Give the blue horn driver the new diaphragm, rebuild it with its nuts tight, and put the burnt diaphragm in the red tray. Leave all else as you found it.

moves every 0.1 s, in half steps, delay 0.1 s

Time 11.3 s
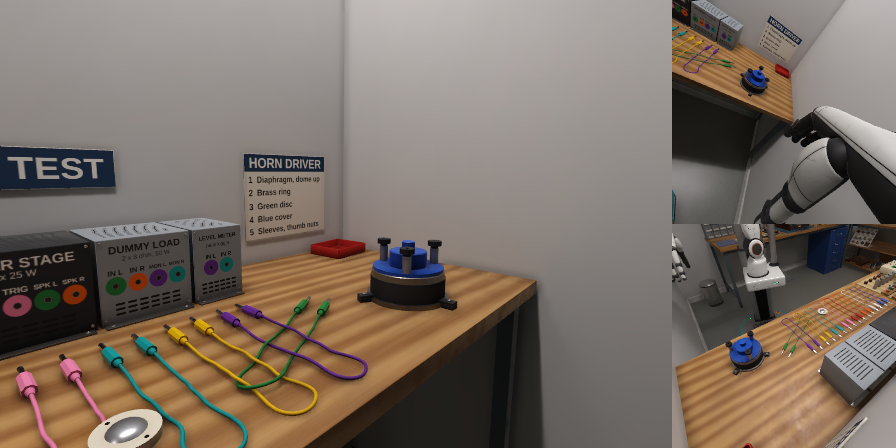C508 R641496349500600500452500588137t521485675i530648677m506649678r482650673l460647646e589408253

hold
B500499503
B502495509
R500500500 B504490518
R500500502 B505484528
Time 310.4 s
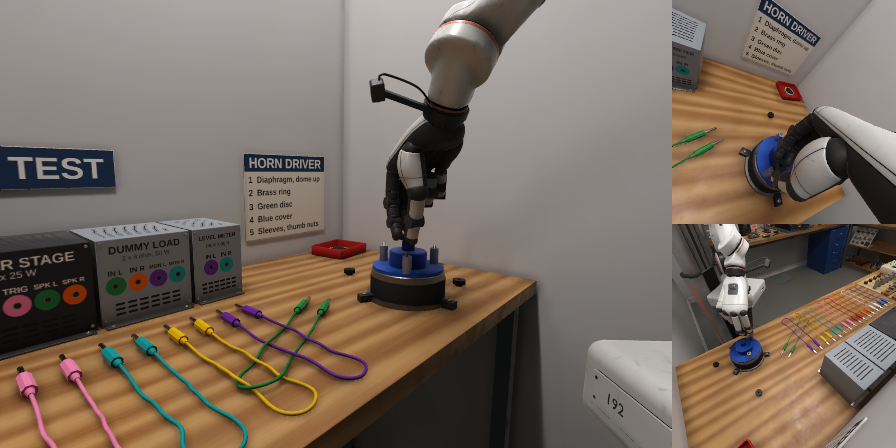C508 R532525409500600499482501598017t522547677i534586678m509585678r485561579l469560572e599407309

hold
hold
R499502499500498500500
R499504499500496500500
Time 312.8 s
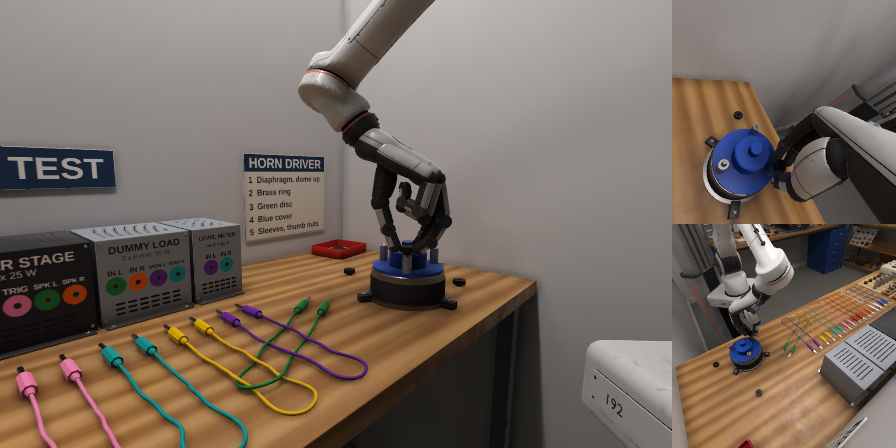C508 R532529409499600501599501487017t520547676i533585678m509585678r485561579l469560572e564419344

R503500500499614501500
R503500500499614501500
R504500499499612501500
R504500499500608503500
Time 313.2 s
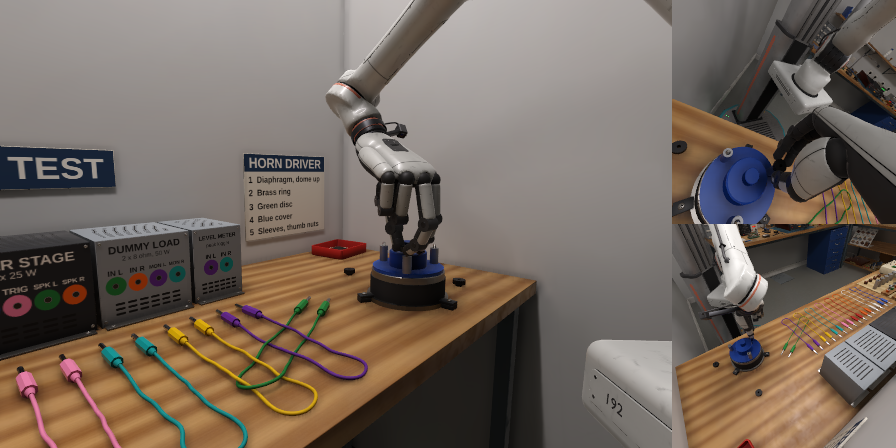C508 R532529410501600501547500412017t520547676i534585678m509585678r485561579l469560572e564425357

R504500499500588503500
R504498499498546504500
R503500497500512503500
Rt503512497
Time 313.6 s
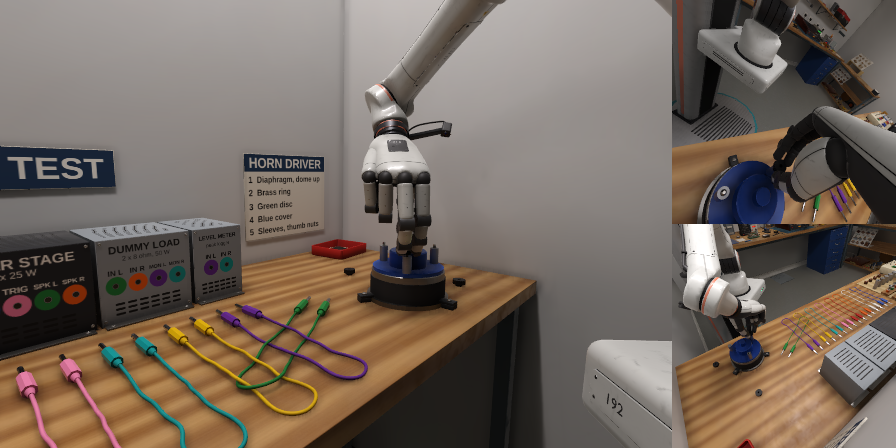C508 R532529410500600500498500400017t520547676i533585678m509585678r485561579l469560572e571424359

hold
Rt502507498i499498499m500497499
R502498496t500501500i500499500m500499500
R502498496499478501500t500499500i500501500m500501500
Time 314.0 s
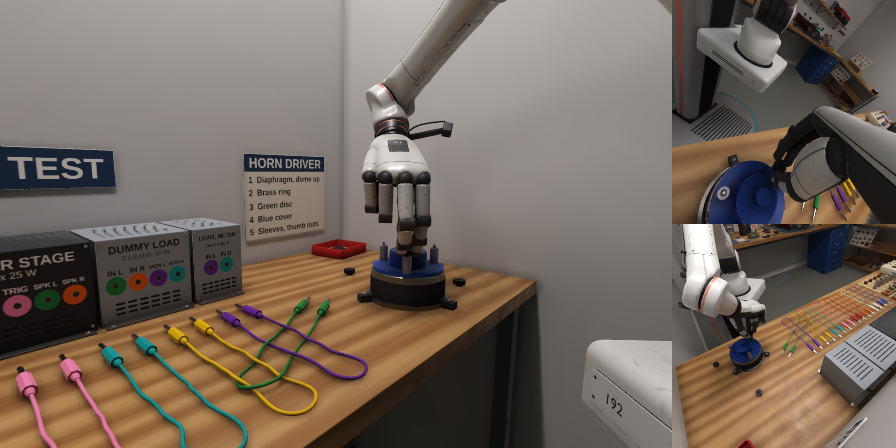C508 R532529410500600501498501400017t520547676i533585678m509585678r485561579l469560572e571424359

R502500496499436501500t500499500i500502500m500502500
R500500497500404500500t500499500i500503500m500503500
R497498497500392497500t499498500i500503500m500503500
R497498497500390497500t500495499i500505500m500505500r500499502l500499502
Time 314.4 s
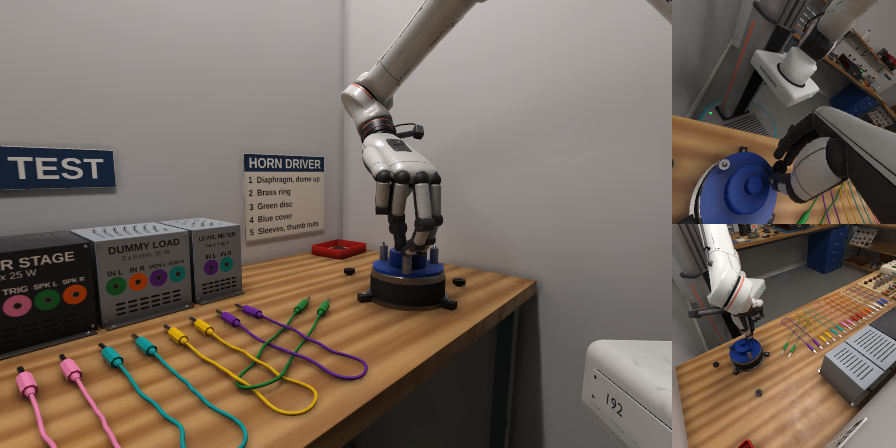C508 R532529409498600500548501412023t521544677i533588678m509588678r485561579l469560572e567425358

R499498499500390497500r500497509l501497507
R500498500501388499500t501497500i500503500m500503500r500498506l501498505
R499496499501388499500r501496506l501498507
R500496497501388499500i500501500r501497505l500500504
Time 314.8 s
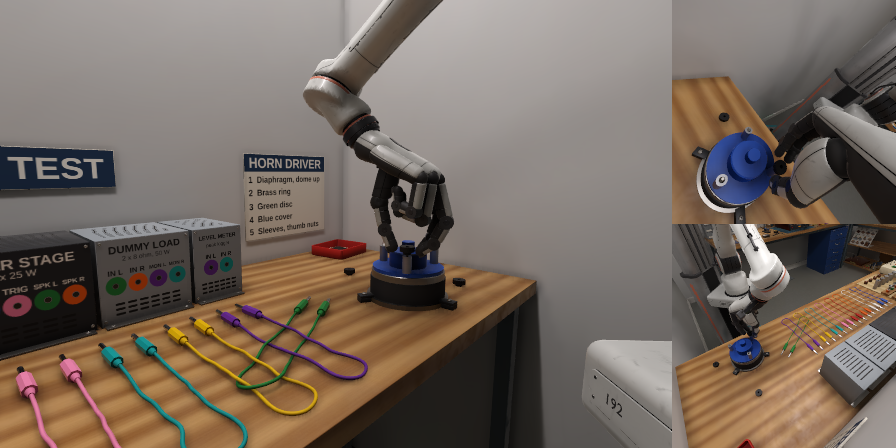C508 R532530410499600499594501466032t521539676i533592678m509592678r485559586l469557578e563421348

R500496497501390499500
R500496497503390500500r500500503l501500502
R500496497503388500500
R500496497501390501500r499501502l501499502
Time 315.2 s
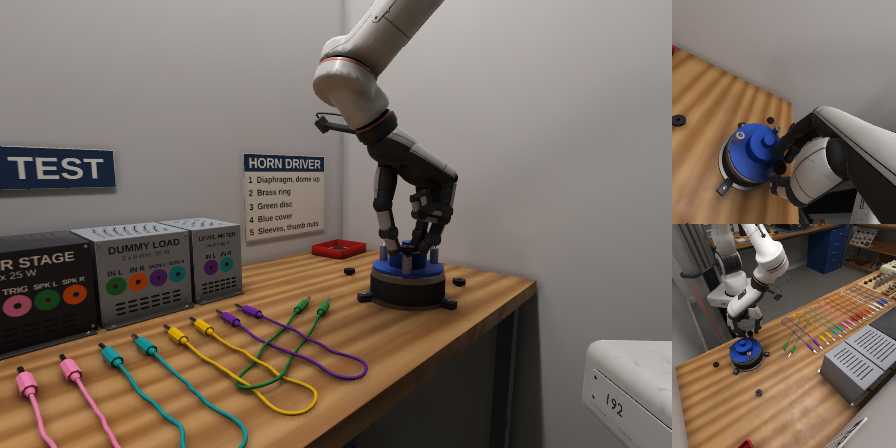C508 R532529409500600499583500556033t521539677i533593678m509593678r486556592l469557583e573412333

R500496497501394501500
R500496497501400501500r500501502
R500496497501414501500r500501501
R500498497501426501500
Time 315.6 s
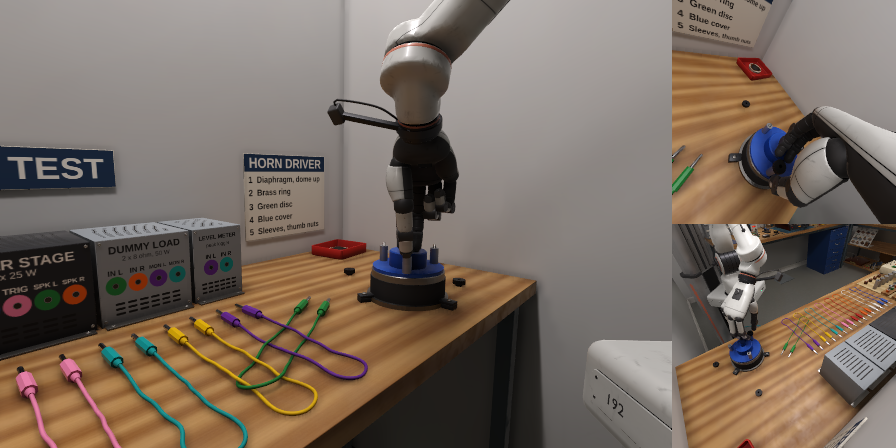C508 R532529409501600499520501598033t521539677i533593678m509593678r486557594l470556584e590408318

R501498499501436504500
R500496500501464504500
hold
hold
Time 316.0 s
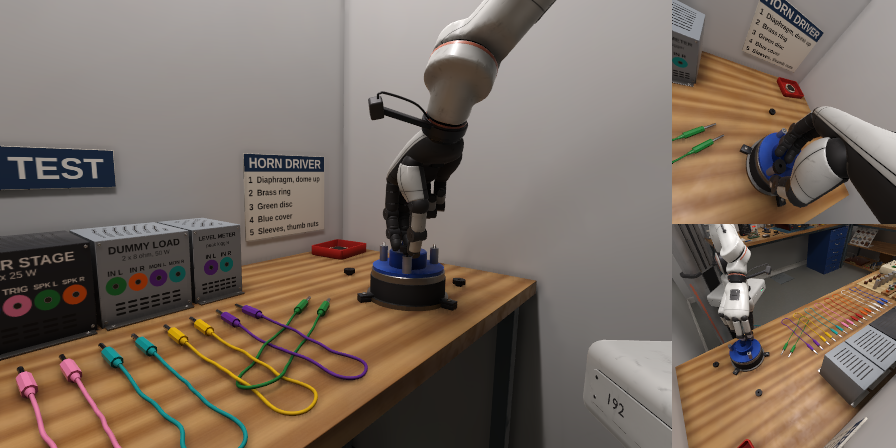C508 R532529409501600499483501599033t521539677i533593678m509592678r486557594l470556584e597407312

R501500499501500501500
hold
R500498500
Rt500504500i500498500m500497500
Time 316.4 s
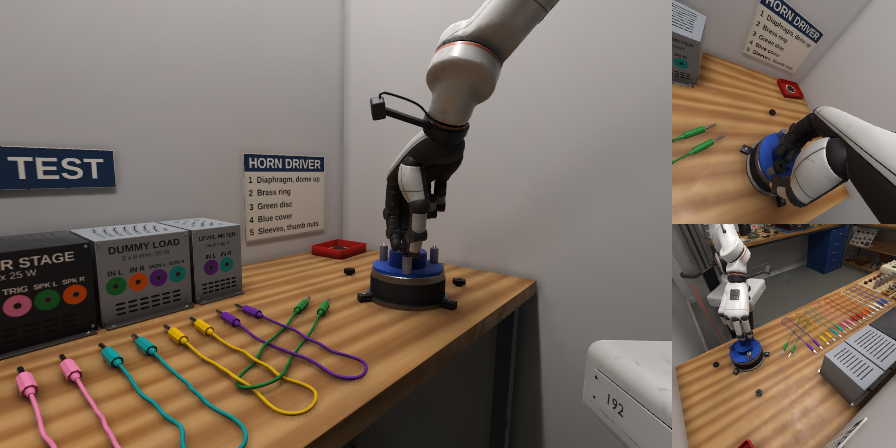C508 R532529409500600500483500598033t521539677i533593678m509593678r486557594l470556584e597407311

Rt500509500i500492500m500495500
Rt500505500i500490500m500495500
Rt500505500i500495500m500495500
Rt500499500i500499500m500495500
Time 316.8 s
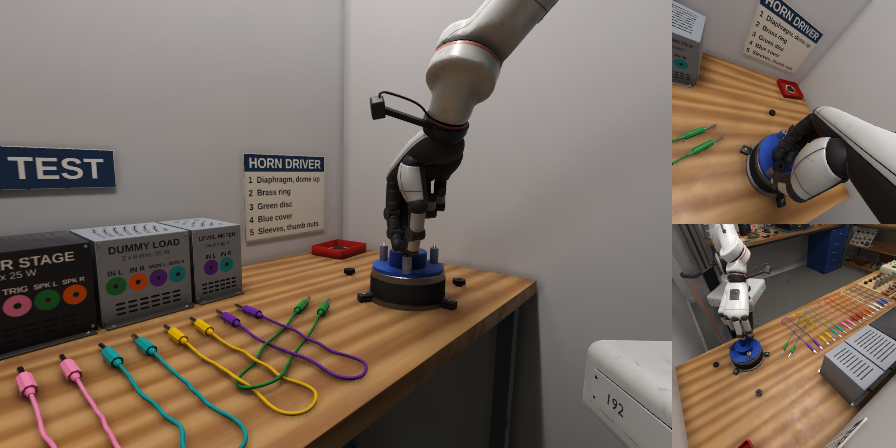C508 R532529409500600500483500598021t521545677i534585678m509588678r486557594l470556584e597407311

Rt501504498i500499499m500499499r500500499
Rt501509498i499496499m500499499r500500496l500500497
Rt501511497i499495498m500498498l501500496
Ri499495499r500500496l501501496
Rm500496499r500500496l501501496
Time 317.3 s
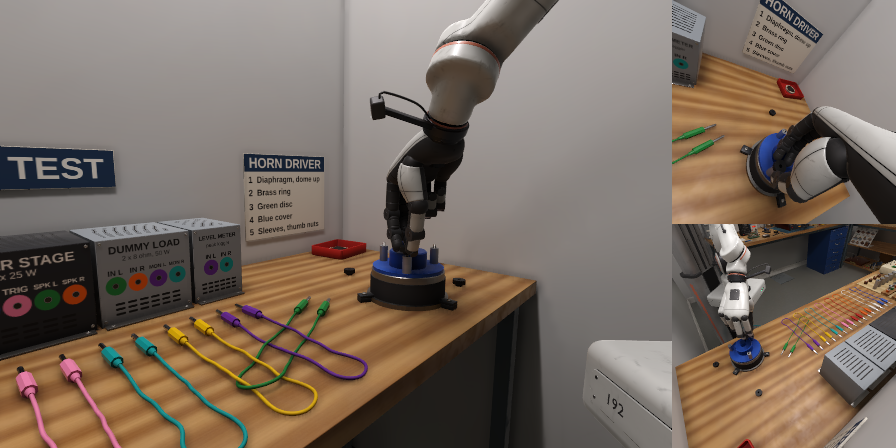C508 R532529409500600500483500598018t521547676i533585678m509586677r486557591l470556582e597407311

Rt501510498i499495499r500500496
Rr500501496l500501497
R500500500500506500500r500501496l500501497
R500500500499532499500
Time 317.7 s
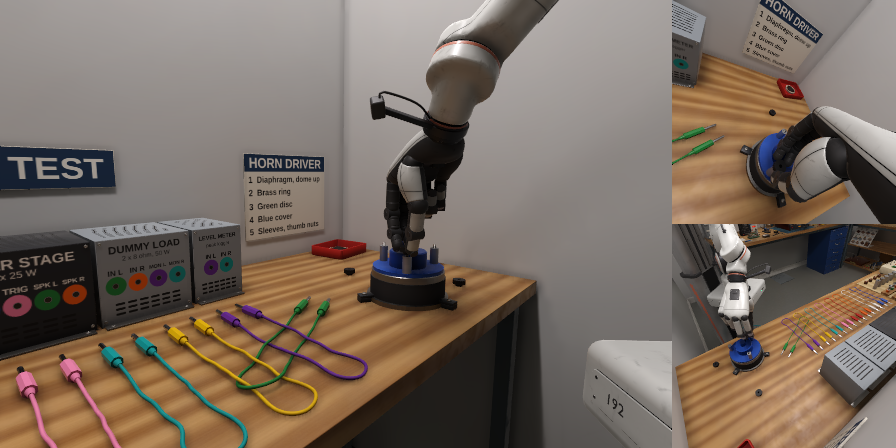C508 R532529409500600500483500598017t521547677i533585678m509585678r486557586l470557577e597407311

R500500500499558499500t501510497r500501496l500501497
R500500500501572499500t501511497i499494498m500496498l500501497
R500500500501584499500t502513496i499493498m500495498r499502498
R501500501500596497500t502514496r499502499
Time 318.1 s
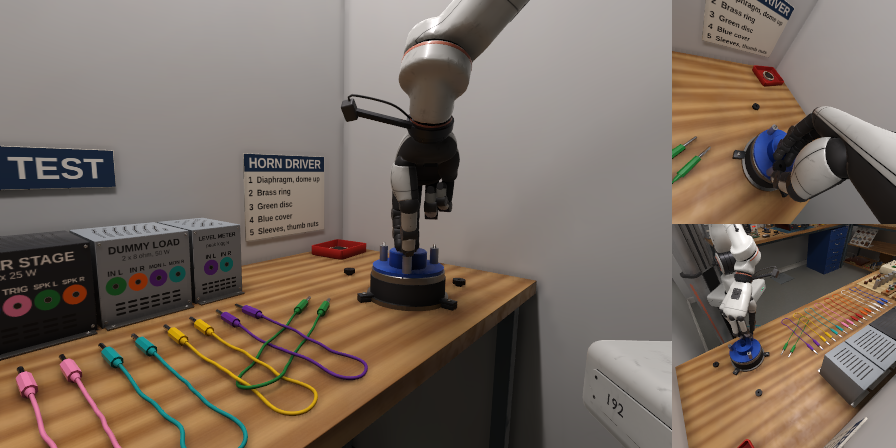C508 R532529409499600500519500598017t521547677i533585678m509585678r486558581l469559573e592407316

R501500501499602499500r499502499
R501500501499608499500r500502499
R501500501497610497500
R501500501497610497500
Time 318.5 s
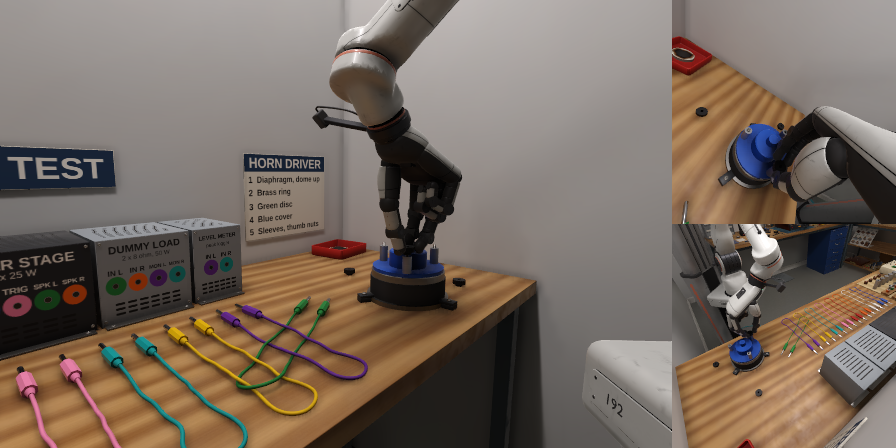C508 R532529409499600501575500566017t521547677i534584678m509585678r486560580l469559572e576411329

R503500500499608499500
R503502500499612499500
R504500499497610500500
R504500499499612501500
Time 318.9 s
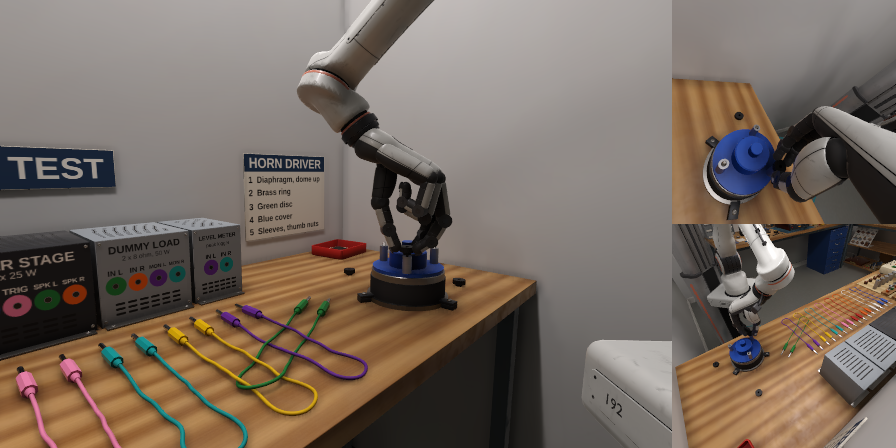C508 R532529409500600501598500478017t520547677i534584678m509585678r486561580l469559572e563420345

R504500499499612501500
R503500497497610503500
R503500497498608504500
R503500497500606503500
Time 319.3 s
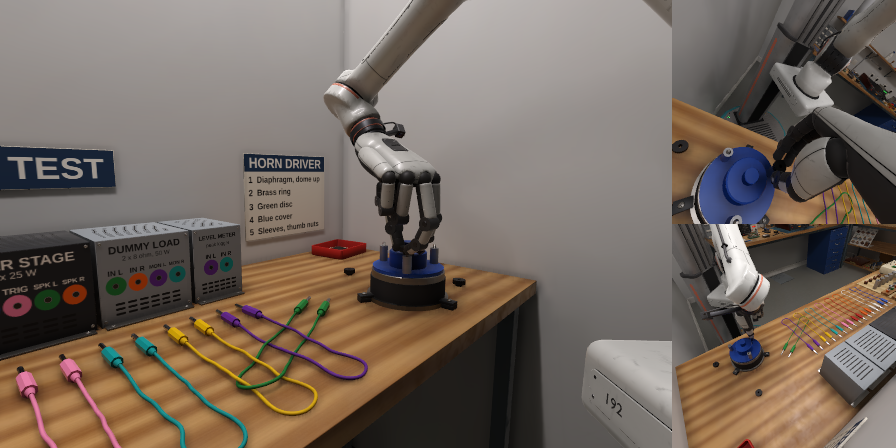C508 R532529410501600500549500413017t520547677i534584678m509585678r486561580l469559572e565426358

R503500497500572503500
R503498497498528504500
hold
hold
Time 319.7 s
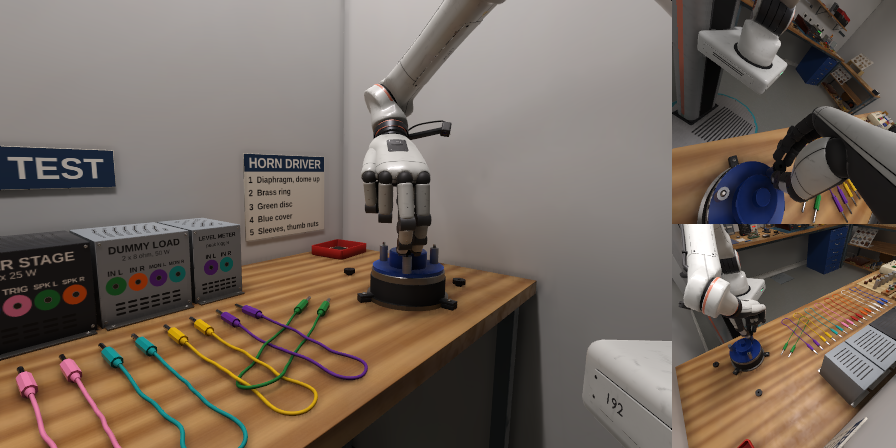C508 R532529410501600500498500400017t520547676i534584678m509585678r486561580l469559572e571424359

R500500497t502509498i499496499m500497499
R500500497501492501500t500501500i500499500m500499500
R502500496501454501500t500499500i500501500m500501500
R500500497500412500500t500499500i500501500m500502500
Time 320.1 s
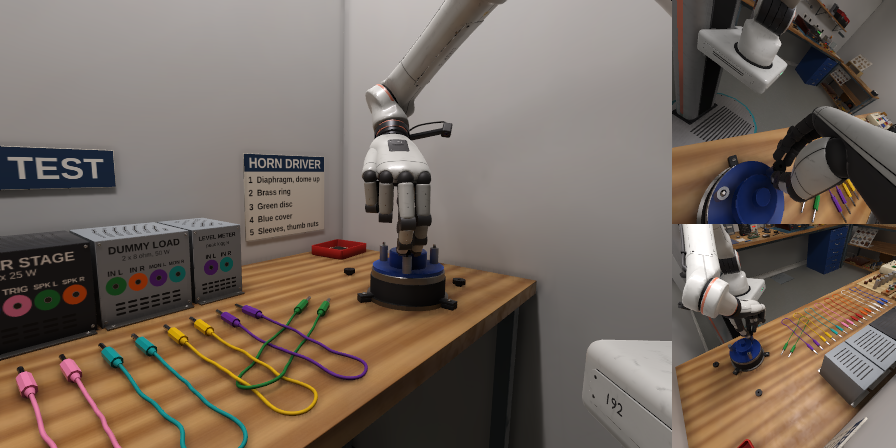C508 R532529410500600500500500400018t520546677i534585678m509586678r486561580l469559572e571424359

R499502499499394499500t500499500i500502500m500503500
R499500499500392497500t499498500i500503500m500503500
R500498497501390499500t500494500i500507500m500506500r500499502l500499502
R500498497501388499500t500495500r500495505l500499505
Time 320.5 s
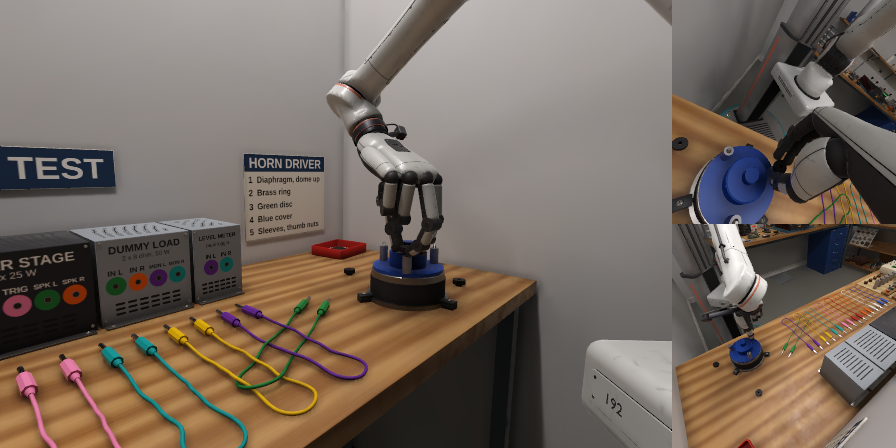C508 R532529410499600500566500425023t520544677i534587678m509589678r486561580l469559572e564425355

R501498499500390497500t501498500m500503500r500497508l501496506
R500496497500388497500r500499505l501498507
R500496497501390499500r500500503l500500504
R500496497503390500500r500500503l500501504
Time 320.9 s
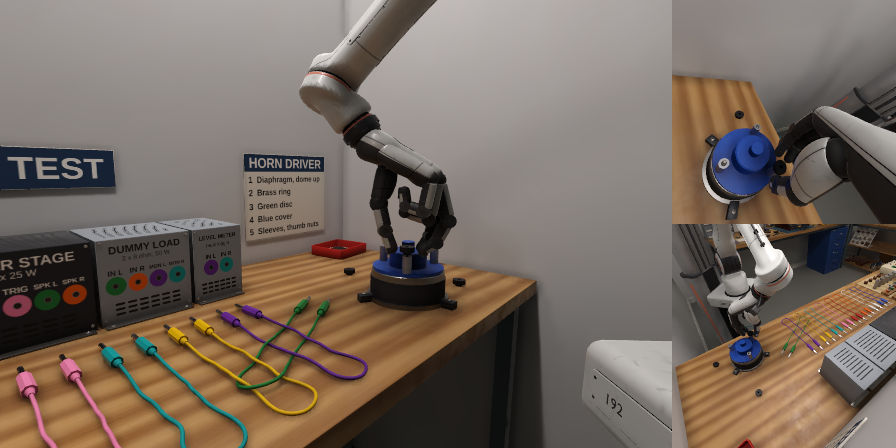C508 R532530409500600499600500500032t521540677i534593678m509593678r486557587l469556579e565418342

R501496499500390500500
R500496497500390500500r500500503l501499503
R500498497501392501500r500500503
R500498497501400501500r500500503
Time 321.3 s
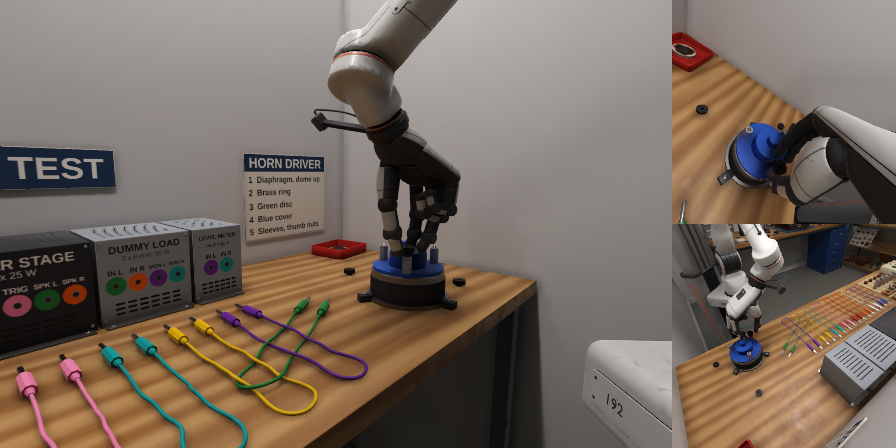C508 R532529410501600499567501574032t521540677i534593678m509593678r486557590l469556583e580410326

R502498496501410501500
R502498496503422503500
R501498499501428504500
R501498499500450503500
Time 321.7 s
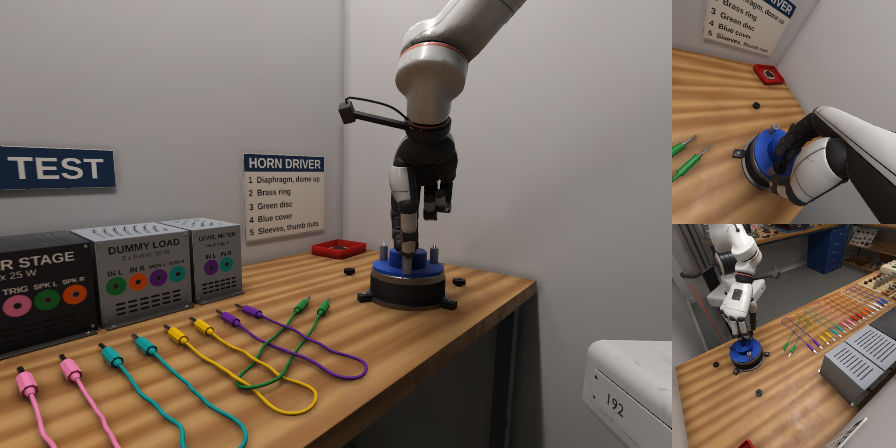C508 R532530409501600499512501599032t521540677i534593678m509593678r486557593l470555584e594407315

R501496501501480501500
R500498500
hold
Rt500503500i500498500m500499500
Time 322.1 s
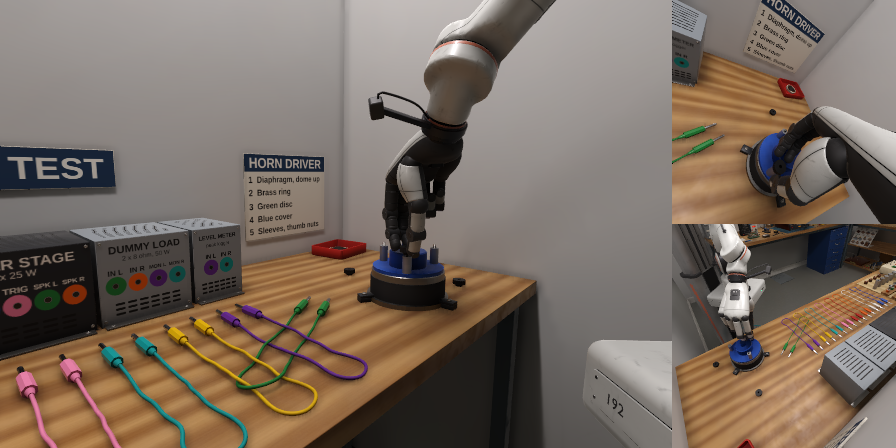C508 R532529409501600500482500598032t521540677i534593678m509593678r486557593l470555584e597407312

Rt500506500i500494500m500494500
Rt500506500m500495500
Rt500506500i500494500m500495500
Rt500505499i500495499m500495500
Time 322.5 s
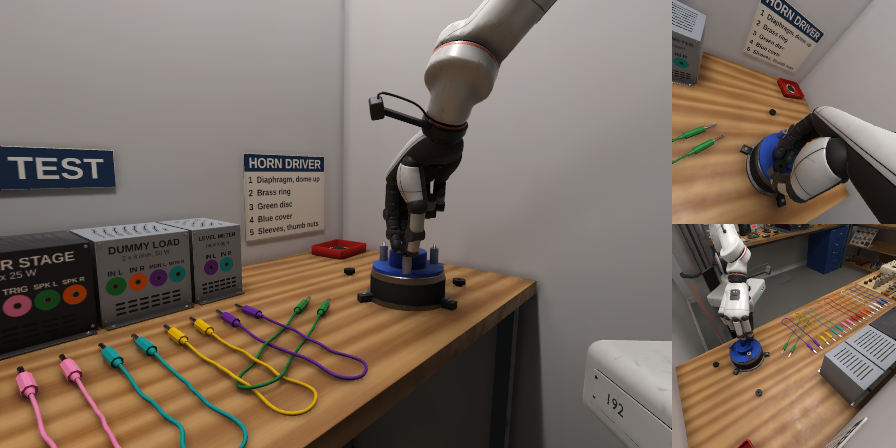C508 R532529409501600500483500598022t521545677i534588678m509588678r486557593l470555584e597407312

Rt500503499i500498500m500499500
Rt501509497i499497498m500498498r500500498l501500498
Rt501514496i499494498m499496497r500500496l501501496
Rt501515495m499495497r500500496
Rt501515496i499493498m500494498r500500496l501501496
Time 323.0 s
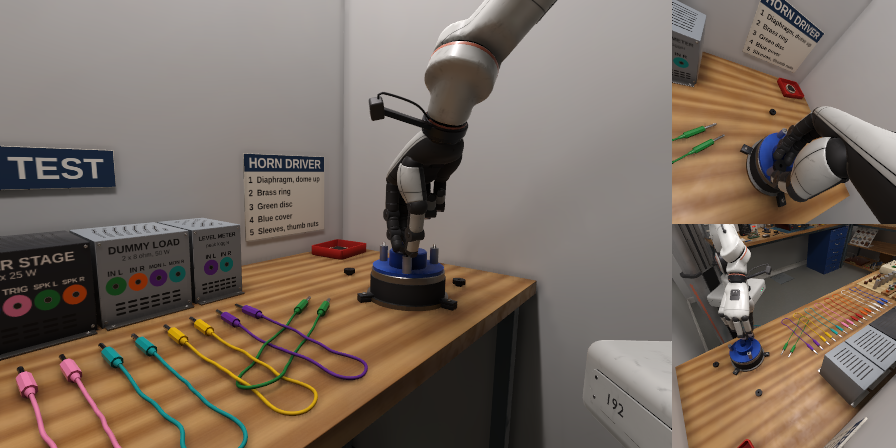C508 R532529409501600500483500598017t521547677i534585678m509586677r486557591l470556582e597407312

Rr500500496l501501497
Rr500501496l501501497
Rr499501496l500501497
R500498500500520500500r499501496l500500497
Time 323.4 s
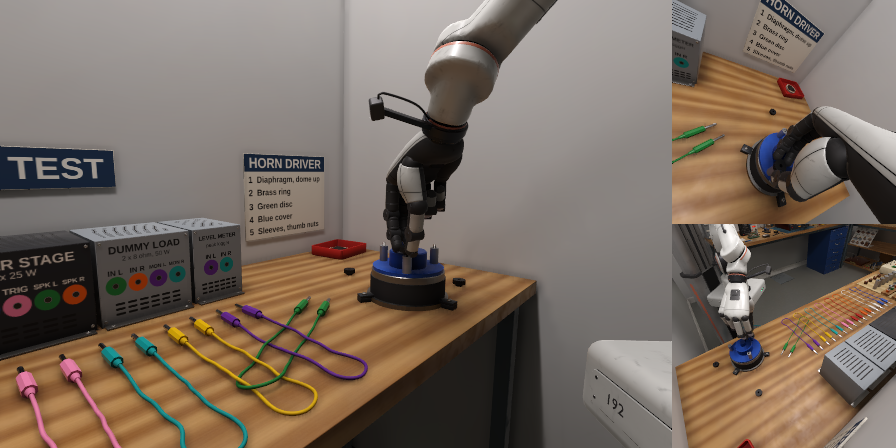C508 R532529409501600500483500598017t521548677i534585678m509586677r486557586l470557578e597407312

R500498500500550500500r499501496l500501497
R501498501501568499500
R500498503501578499500r500502498l500501498
R500498503501592499500
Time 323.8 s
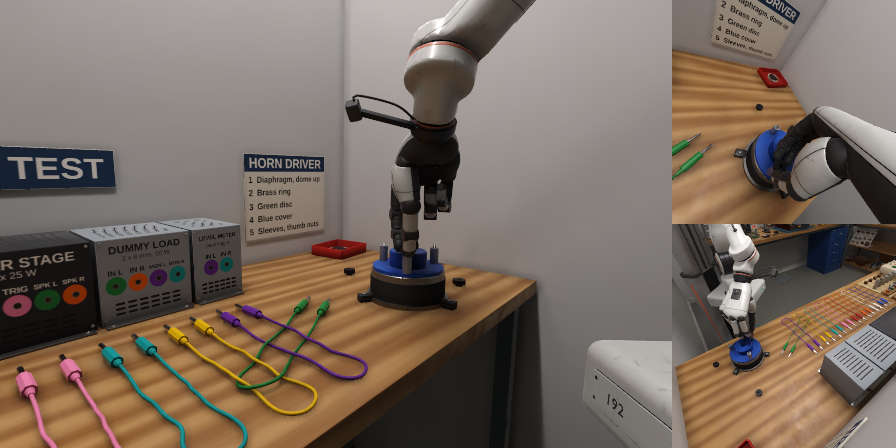C508 R532529409500600500514500599017t521548677i534585678m509586677r486558581l469559574e593407315

R501498501499600499500
R501500501499606499500t502515495m499495498r499502498l500500499
R501500501499608499500
R503498500497612497500
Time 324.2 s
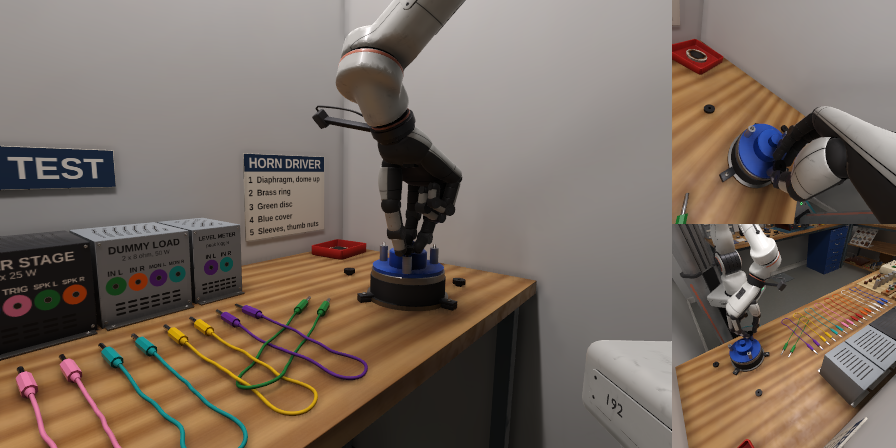C508 R532529409499600501576500565017t521547677i534584678m509585677r486560580l469559573e578410328

R503498500497610497500
R503500500497612500500
R504500499499608501500
R504498499497610500500
